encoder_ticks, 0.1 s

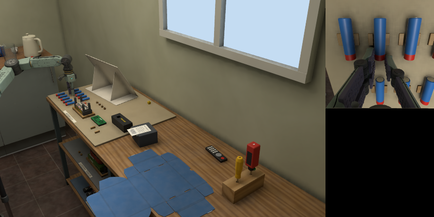R joints -36 106 90 84 -106 -91 -31, 793 -70 34, 0 0 -100, -30 -95 0, 17. Torso joints 562. Base. Camera -481 -1953 980, 69 56 -45, 62 -79 -3
1639,3256,3075,3001,841,1008,1698,17,562,0,0,2048

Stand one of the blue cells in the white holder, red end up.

1633,3290,3053,3020,829,1010,1738,10,562,0,0,2048
